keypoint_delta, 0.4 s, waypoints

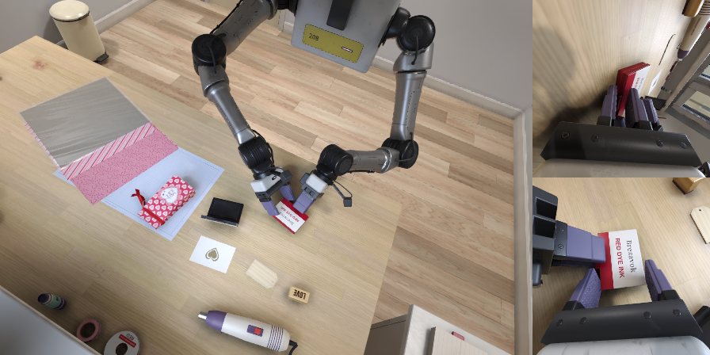R 122 747 402, 52 63 -58, -65 -15 -74, 68. L 184 755 400, -51 64 -58, -42 -77 -48, 17. Base. Camera 778, 9 83 55, 99 -10 0

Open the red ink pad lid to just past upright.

R500501500493499493507502508 L499501498504506504496492496 B500500500
